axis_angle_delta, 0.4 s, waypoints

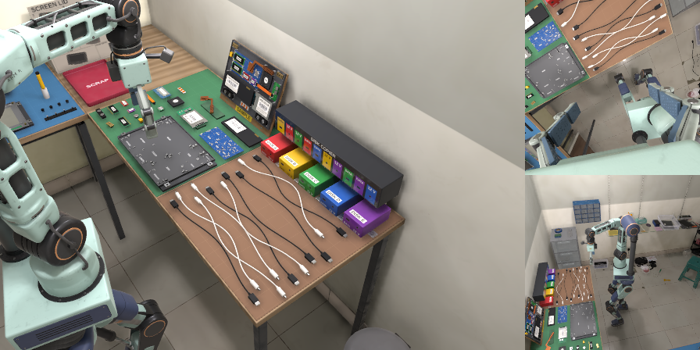R 296 193 422, 0 0 -100, 0 -100 0, 138. Base. Camera 198 -741 1082, 29 66 -69, 91 -41 -1

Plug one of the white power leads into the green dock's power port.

position: 0.0 0.0 0.0; rotation: -0.19 0.93 0.32 0.1
base: 6.0 1.5 10.4
